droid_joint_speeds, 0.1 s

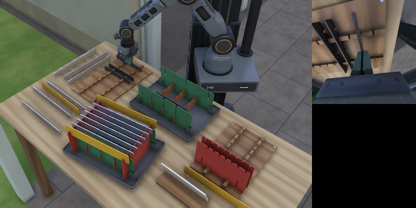R joints 91 30 102 0 48 40, 53 -462 862, 0 0 -100, -75 66 0, 3. Torso joints 429. Base. Camera 1446 -340 1952, -70 1 -71, 1 100 0

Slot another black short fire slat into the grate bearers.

[-0.06, -0.13, 0.09, 0.00, 0.04, 0.06, 1.00, 0.001, 0.000, 0.000, 0.00]
